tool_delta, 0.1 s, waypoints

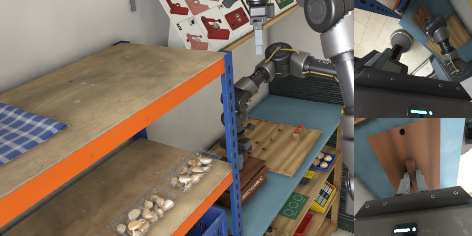R 125 850 1222, 0 100 0, 77 0 -64, 17. L 199 348 1104, 0 100 0, 17 0 99, 110. Base. Camera 1811, -6 45 89, 99 12 0

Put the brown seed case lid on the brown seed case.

R500499508500500500483 L500499500500500500500 B500500500
